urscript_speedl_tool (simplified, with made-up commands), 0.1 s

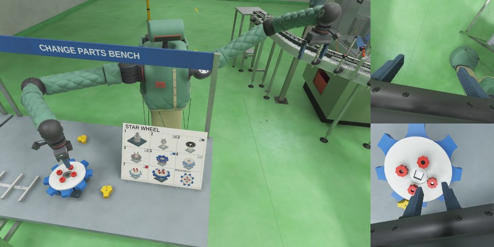R -535 822 644, 0 100 0, -49 0 87, 38. L 669 456 1074, 0 100 0, -99 0 -14, 110. Base. Camera 970, 2 66 75, 100 -3 0

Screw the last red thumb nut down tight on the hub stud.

right: speedl(in_tool([-0.086, 0.086, -0.057, -0.03, 0.00, 0.02]), a=5)
right: rq_move(75)
left: speedl(in_tool([0.000, 0.000, 0.000, 0.00, 0.00, 0.00]), a=5)
left: rq_move(0)
set_base([0.000, 0.000, 0.00])
